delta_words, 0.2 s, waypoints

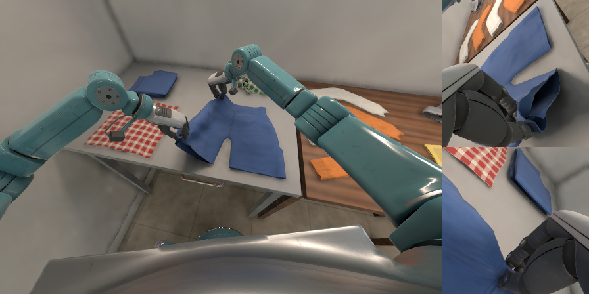R -8 418 529, 7 98 17, -86 -2 50, 1, tips 14 34 125, 21 50 126, 3 50 127. L -138 392 292, -2 99 10, -98 0 -18, 0, tips 14 -39 125, 19 -55 124, 3 -50 127. Base. Head -6 57. Camera 1303, 0 84 54, 100 0 0

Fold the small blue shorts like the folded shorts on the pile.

R right 10 up 10 near 2 ccw 2 tipleft 1 close 1t506541478i498474485m503483489 L right 15 up 19 near 3 ccw 3t506463479i501519490m502516491 B500501500 E504500
